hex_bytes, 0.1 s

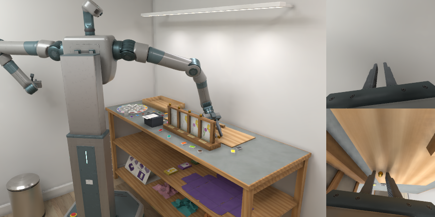R 368 748 1755, 25 70 -67, 94 0 35, 36. L -1056 415 2169, -36 -4 93, 93 1 36, 22. Base. Camera 774, -1 30 96, 100 2 0

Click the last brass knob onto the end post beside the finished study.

800800800800800800FFF800800800800800800D48800800800
